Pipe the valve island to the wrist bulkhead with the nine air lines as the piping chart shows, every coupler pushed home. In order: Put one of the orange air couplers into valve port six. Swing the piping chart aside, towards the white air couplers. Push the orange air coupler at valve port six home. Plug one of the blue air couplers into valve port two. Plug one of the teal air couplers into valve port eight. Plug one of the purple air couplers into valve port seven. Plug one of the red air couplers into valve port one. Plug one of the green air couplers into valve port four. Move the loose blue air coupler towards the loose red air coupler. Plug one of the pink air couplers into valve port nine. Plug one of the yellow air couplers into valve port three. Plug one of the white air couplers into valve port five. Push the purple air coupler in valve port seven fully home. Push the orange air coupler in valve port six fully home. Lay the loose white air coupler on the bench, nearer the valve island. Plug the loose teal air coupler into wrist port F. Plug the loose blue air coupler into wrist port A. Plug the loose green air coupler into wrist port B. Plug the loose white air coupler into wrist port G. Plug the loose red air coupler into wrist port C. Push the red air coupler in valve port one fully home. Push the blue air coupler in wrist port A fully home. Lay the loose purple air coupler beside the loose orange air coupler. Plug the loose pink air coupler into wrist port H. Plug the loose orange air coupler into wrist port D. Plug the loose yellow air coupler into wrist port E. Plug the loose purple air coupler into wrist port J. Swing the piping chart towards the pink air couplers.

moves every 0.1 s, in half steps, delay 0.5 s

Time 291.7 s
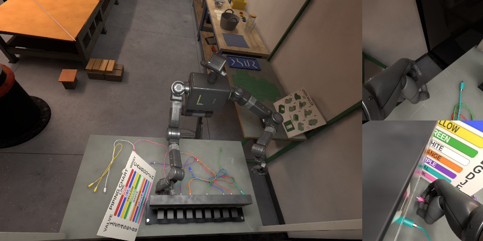C554 R518791306522591466403524502001t519534606i518556608m507545562r490543556l478542551e525757399 L678774343482594470403488520014t517473606i517432608m506457574r490460566l478461560e705722429

hold
R498498501
hold
R499498498500498500500
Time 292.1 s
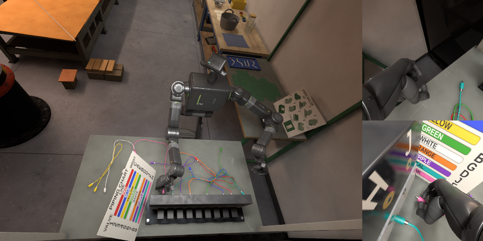C554 R518791311522591466403524502002t520534606i518556608m507545562r490543556l478542551e524762403 L678775343482594470403487520014t517473606i517432608m506457574r490460566l478461560e705722429

R499498491500496500500
R500498486500494500500
R501498483499494498500
R500498481497494499500
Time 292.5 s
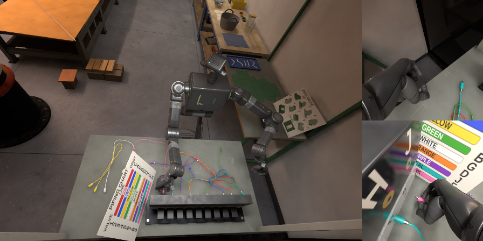C554 R518791311522591466403524502002t520534606i518556608m507545562r490543556l478542551e524762403 L678775343482594470403487520014t517473606i517432608m506457574r490460566l478461560e705722429

R499498484498494501500
R499498484498494501500
R499498487
R499498487
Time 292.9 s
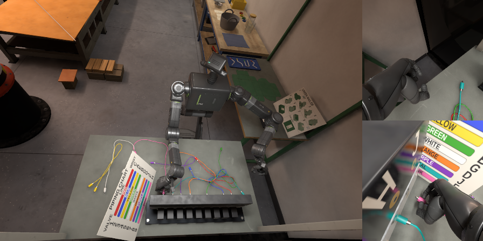C554 R518792308523592467403524499002t520534606i518556608m507545562r490543556l478542551e524761402 L678775343482594470403488520014t517473606i517432608m506457574r490460566l478461560e705722429

R500498488
R500496488
R499496491t500507497i502492495
R500496493t500509496i502491494
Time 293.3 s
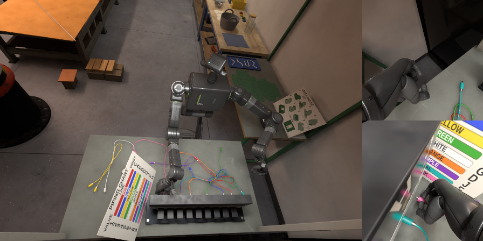C554 R519792305524591467403524495002t520534606i518556608m507545562r490543556l478542551e524758400 L678775343482594470403488520014t517473606i517432608m506457574r490460566l478461560e705722429

R503496493t501510495i502489493
R504494495t502512494i503487491
R501492494t502513493i503486490
R498492494t502515492i503485489
